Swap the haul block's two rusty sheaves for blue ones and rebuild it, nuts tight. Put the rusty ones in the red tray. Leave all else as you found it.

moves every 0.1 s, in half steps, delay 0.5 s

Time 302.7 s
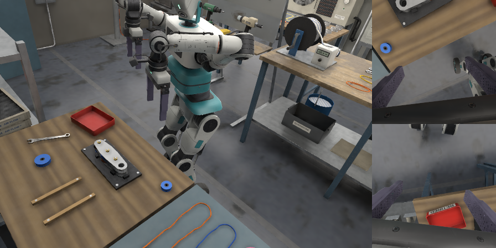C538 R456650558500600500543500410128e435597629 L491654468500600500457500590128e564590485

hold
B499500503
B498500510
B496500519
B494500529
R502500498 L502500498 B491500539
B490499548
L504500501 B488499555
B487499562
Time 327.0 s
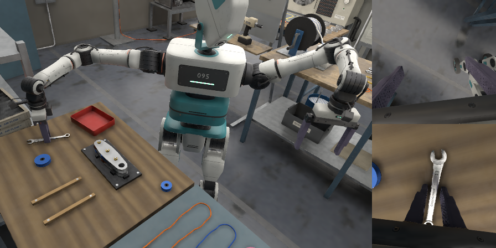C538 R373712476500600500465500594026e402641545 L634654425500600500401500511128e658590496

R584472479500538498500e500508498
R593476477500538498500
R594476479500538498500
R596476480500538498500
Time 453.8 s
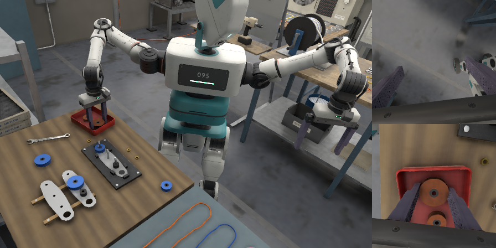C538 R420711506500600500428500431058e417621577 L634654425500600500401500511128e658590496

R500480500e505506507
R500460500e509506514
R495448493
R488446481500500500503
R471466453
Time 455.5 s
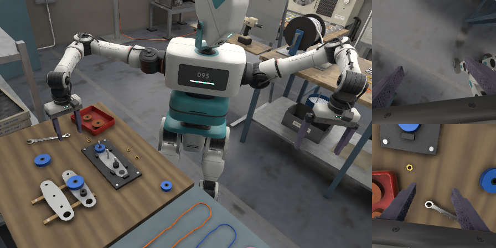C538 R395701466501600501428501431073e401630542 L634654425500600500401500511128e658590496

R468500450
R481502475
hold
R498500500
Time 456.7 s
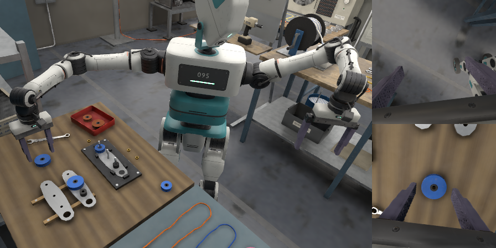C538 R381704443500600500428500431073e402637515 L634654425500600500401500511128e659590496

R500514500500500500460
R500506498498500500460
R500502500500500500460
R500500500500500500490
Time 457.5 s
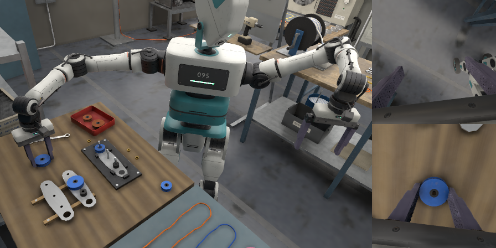C538 R381711443500600500428500431056e402639515 L634654425500600500401500511128e659590496

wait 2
R500492500
R504482501
R522468503
R544460505
R570460509
R588462510
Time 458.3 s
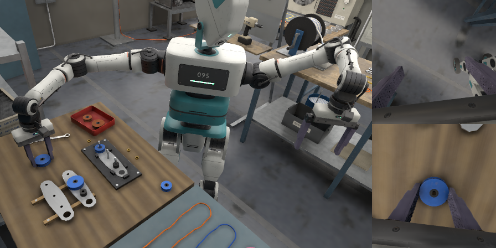C538 R381711443500600500428500431056e402639515 L634654425500600500401500511128e659590496

R594464512
R596464512
R596466512
R598468511
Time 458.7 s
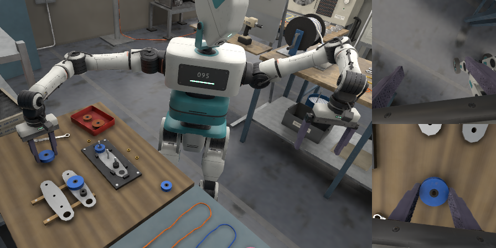C538 R393702444499600500428499430056e401637519 L634654425500600500401500511128e659590496

R600474511
R600480511
R600486511e504496470
R596492512
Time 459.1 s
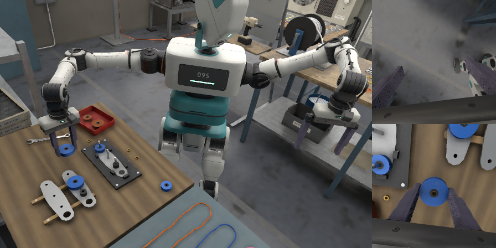C538 R411696447499600500428499431056e401636521 L634654425500600500401500511128e658590496

R574504508
R548516506
R522514503
hold
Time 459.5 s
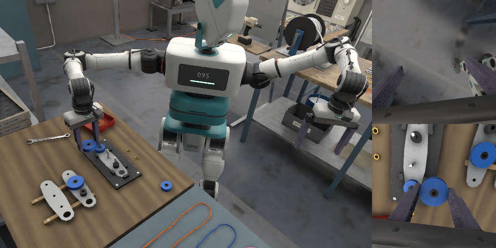C538 R433691449499600500428499431056e401636516 L634654425500600500401500511128e658590496

hold
hold
hold
R500502500
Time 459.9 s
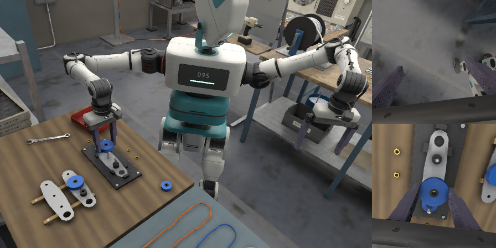C538 R444693450500600500428500430056e402637511 L634654425500600500401500511128e659590496

R500506500
R500510500
R500512500
R500514500
R500514500
R500516500
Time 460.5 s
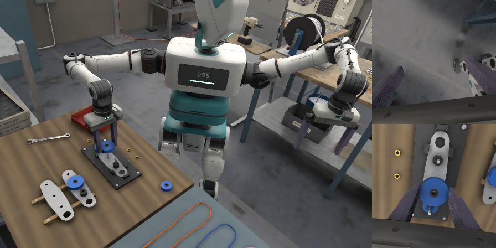C538 R444694450500600500428500431056e402637511 L634654425500600500401500511128e659590496

R500514500
R500508500
hold
hold
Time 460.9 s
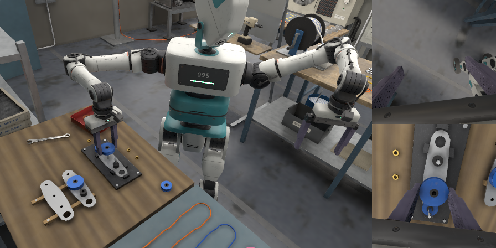C538 R444697450500600500428500431056e402637512 L634654425500600500401500511128e659590496

hold
R500508500
R500520500
R500534500
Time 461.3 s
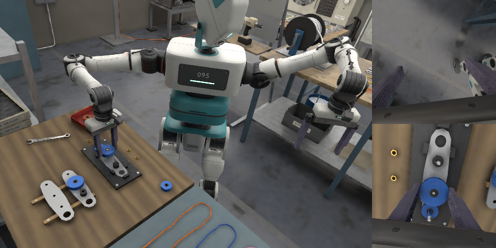C538 R444699450500600500428500431056e402638512 L634654425500600500401500511128e659590496

R500540500
R500530500
R500516500498500500517
hold
hold
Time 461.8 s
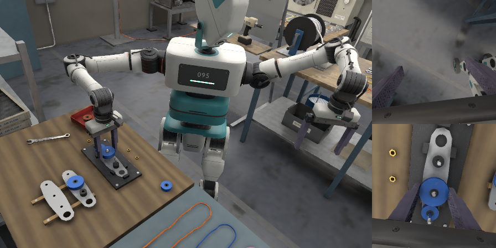C538 R444704450500600500428500431056e402639512 L634654425500600500401500511128e659590496

R500502500
hold
hold
hold
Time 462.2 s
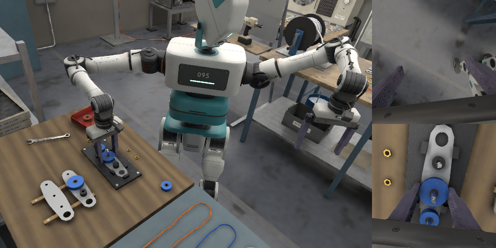C538 R444708450500600500428500431069e402640513 L634654425500600500401500511128e659590496

R500478500
R500452500
R500436500
R498434498
R492448480
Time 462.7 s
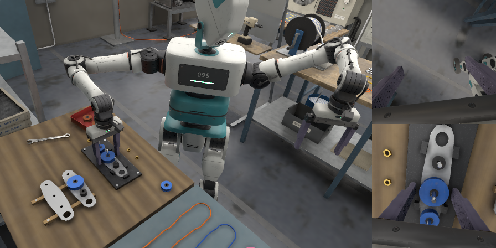C538 R444708450500600500428500431073e402640513 L634654425500600500401500511128e659590496

R483468455502500500497
R473490433e514496452
R465504415
R462512410
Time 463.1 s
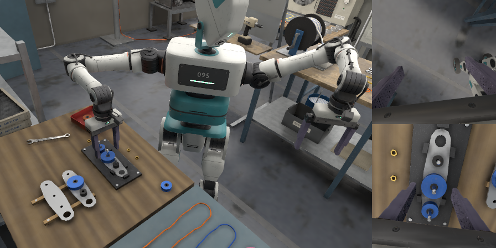C538 R444694449500600499428499431073e402637512 L634654425500600500401500511128e659590496

R462518408
R462526410
R463530412
R470526428
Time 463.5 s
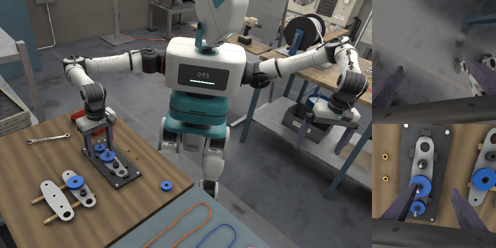C538 R437692434501600501428501431070e405637502 L634654425500600500401500511128e659590496

R478520448
R485512472
hold
hold
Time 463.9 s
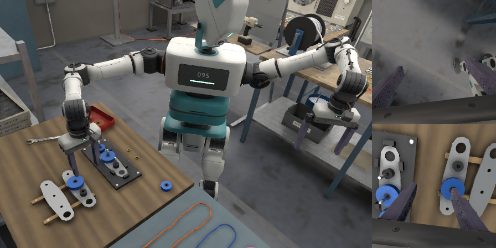C538 R430697417501600501428501431070e412639489 L634654425500600500401500511128e659590496

R500500500
R500502500
R500514498
R500526500
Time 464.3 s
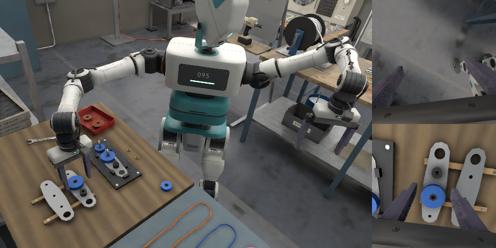C538 R427699410500600501428501431070e416639484 L634654425500600500401500511128e659590496

R498534500
R498534500
R500530500
R500522500500500500460
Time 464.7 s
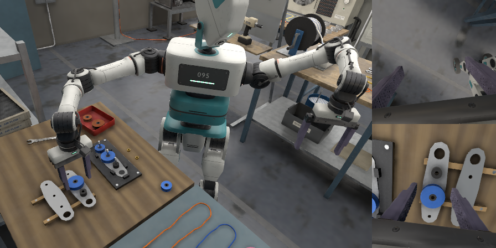C538 R427700410500600500428500431070e416640484 L634654425500600500401500511128e659590496

R500512500500500500460
R500506500500500500460
hold
R500500500500500500460
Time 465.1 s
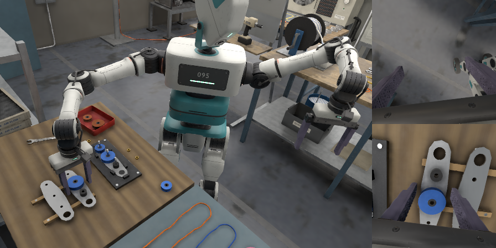C538 R427708410500600500428500431070e416643484 L634654425500600500401500511128e659590496

R500500500500500500490
R500500500500500500490
R500500500500500500490
hold
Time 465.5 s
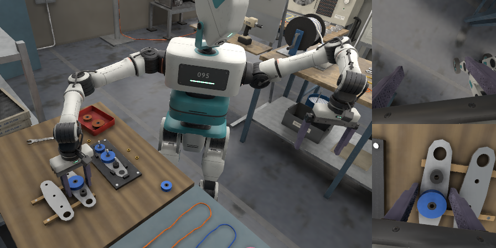C538 R427709410500600500428500431055e416643484 L634654425500600500401500511128e659590496

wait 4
R500492500
R502482500
R502464502
R505448507
R510432519
R517430536
R527450563500500500500
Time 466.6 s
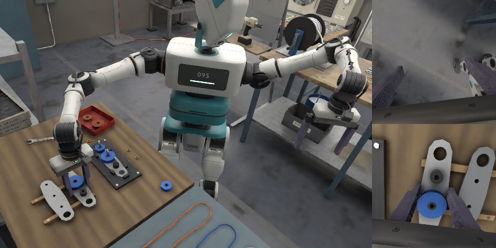C538 R427707410500600500428500431055e416643484 L634654425500600500401500511128e659590496

R537476584
R541490588
R540494582
R531504564
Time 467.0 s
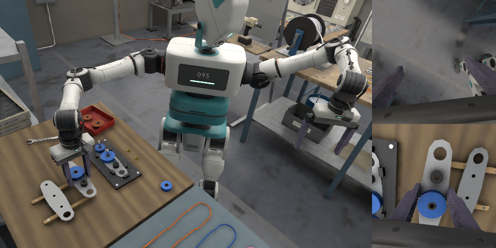C538 R430693416500600500428499431055e413638487 L634654425500600500401500511128e659590496

R521514543
R510512522
hold
R502500500
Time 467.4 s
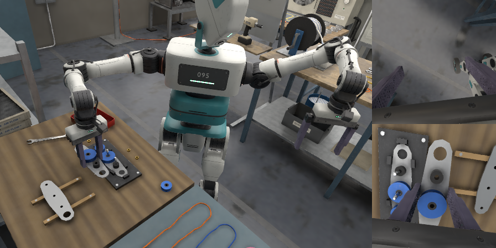C538 R438691432499600499428499431055e406638499 L634654425500600500401500511128e659590496

hold
hold
hold
R509500508
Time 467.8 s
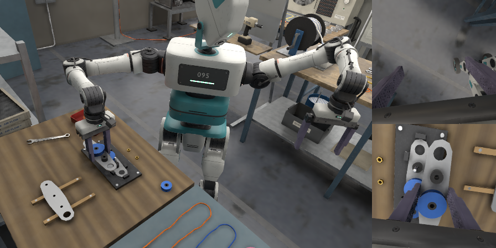C538 R440693438500600500428500431055e405638503 L634654425500600500401500511128e659590496

R519500518
R527500526
R531502529
R525502526e496492507
R519502518
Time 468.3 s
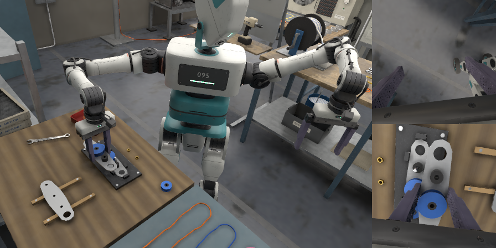C538 R441693439500600500428500431055e405638503 L634654425500600500401500511128e659590496

R510508510
R505516503
R500518500
R500516500
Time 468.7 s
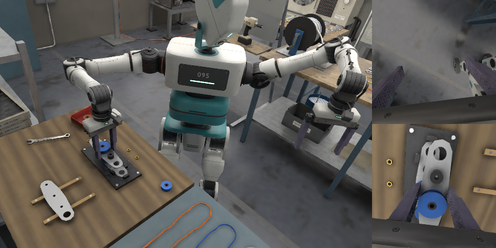C538 R447694444500600500428500431055e404638505 L634654425500600500401500511128e659590496

R500514500
R500514500
hold
hold
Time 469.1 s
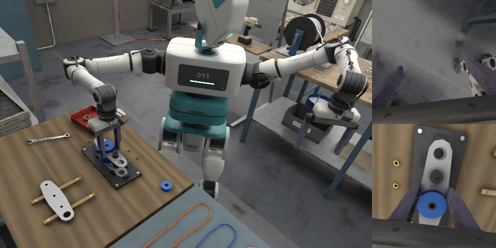C538 R449697446500600500428500431055e404638505 L634654425500600500401500511128e658590496

hold
hold
R500512500
R500524500
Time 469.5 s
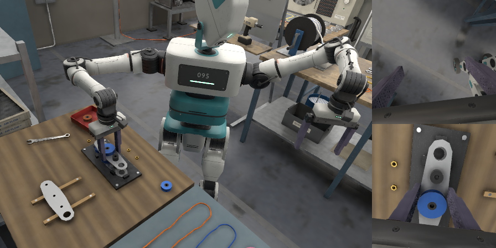C538 R449700446500600500428500431055e404639506 L634654425500600500401500511128e658590496

R500524500
R500516500500500500515
hold
hold
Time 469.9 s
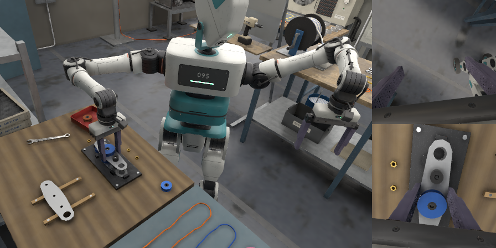C538 R449701446500600500428500431055e404639506 L634654425500600500401500511128e658590496

R500502500
hold
hold
hold
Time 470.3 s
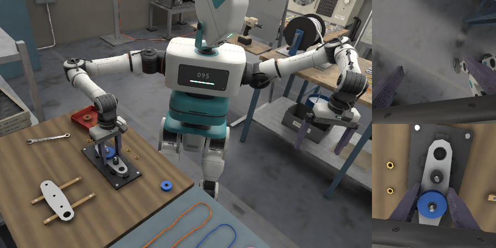C538 R449704446500600500428500431055e404640506 L634654425500600500401500511128e658590496

hold
R500484500
R500466500
R500454500
R502450498
R518456492
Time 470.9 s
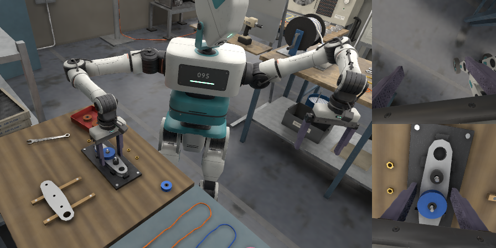C538 R449704446500600500428500431070e404640506 L634654425500600500401500511128e658590496

R538466484500500500487
R563484474
R581500466
R588506461
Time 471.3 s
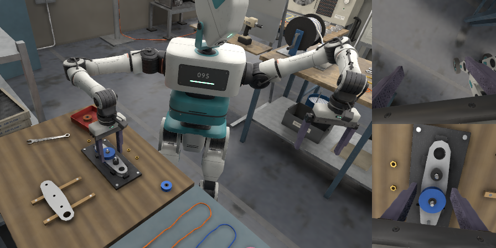C538 R449695446500600500428500431070e404638505 L634654425500600500401500511128e658590496

R590506460
R590506462e554500430
R590510462
R588520461
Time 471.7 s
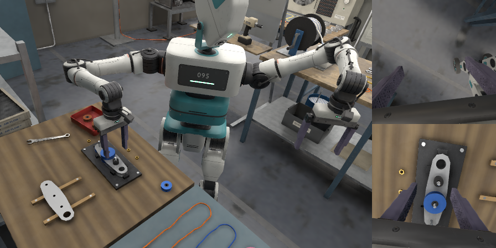C538 R459691441500600500428500431070e410639492 L634654425500600500401500511128e658590496

R586530463
R583534465
R581532466
R567526471
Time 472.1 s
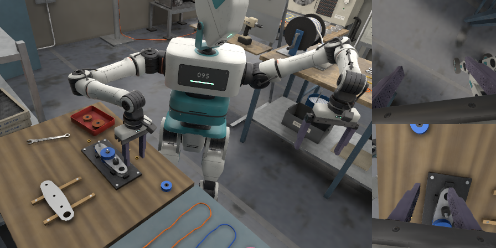C538 R481693431499600500428500431057e423639475 L634654425500600500401500511128e658590496

R548520477
R525510489
R507504497
R500500500
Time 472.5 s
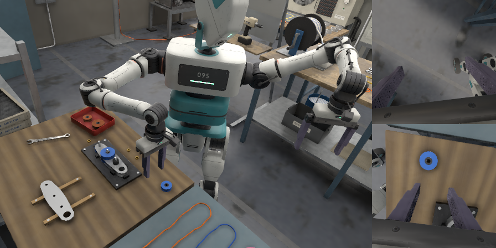C538 R497699424499600501428500431057e438642464 L634654425500600500401500511128e658590496

hold
R500502500
R500512500
R498522500
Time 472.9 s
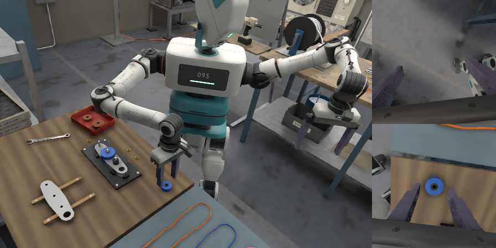C538 R506703420500600500428500431057e444643461 L634654425500600500401500511128e658590496

R498528500
R498530498
R498526498
R498520500500500500460
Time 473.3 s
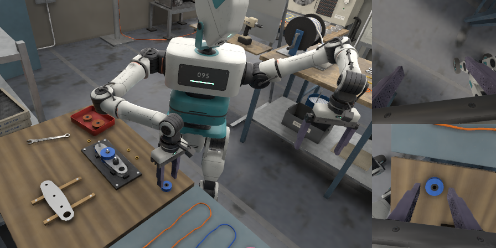C538 R506704420500600500428500431057e444644461 L634654425500600500401500511128e658590496

R500512500500500500460
R500506500500500500460
hold
R500500500500500500460
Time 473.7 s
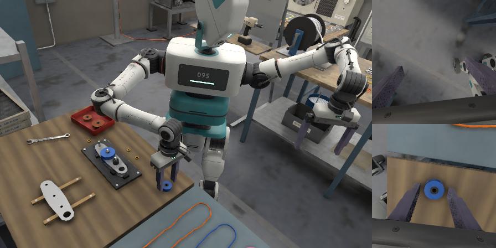C538 R506709420500600500428500431057e444647461 L634654425500600500401500511128e658590496

hold
hold
hold
hold
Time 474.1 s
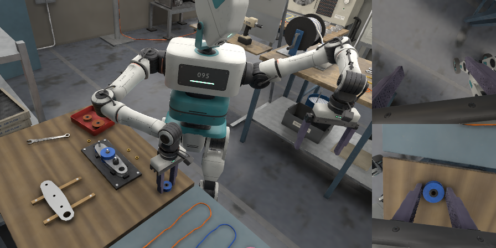C538 R506711420500600500428500431041e444648462 L634654425500600500401500511128e658590496

R500492500
R497482503
R481468510
R463458521
R442456535
R425458545
R418458548
R418460548
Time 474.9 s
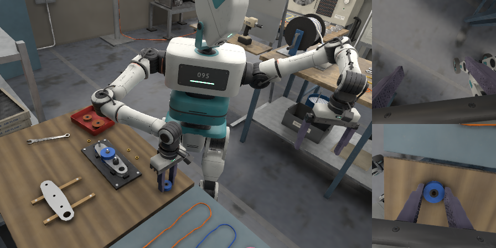C538 R505709421500600500428500430041e442646462 L634654425500600500401500511128e658590496

R416466550
R414472549
R412480551
R411490553
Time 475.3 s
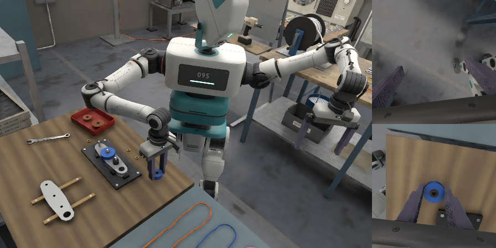C538 R489698430500600499428499431041e427642471 L634654425500600500401500511128e659590496

R411496553
R411498553
R412496551
R412496551
